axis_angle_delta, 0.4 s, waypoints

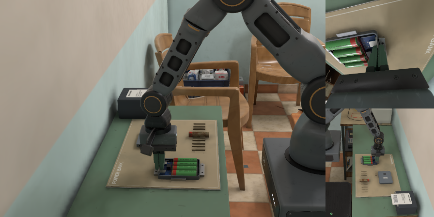R 457 -79 30, 0 0 -100, 100 0 0, 1. Base. Camera 332 907 620, 10 -91 -40, -99 -10 -4

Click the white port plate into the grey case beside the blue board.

position: 0.0 0.0 0.2; rotation: -0.27 0.47 -0.84 0.3; gripper: 0.0
base: 0.1 0.0 0.0
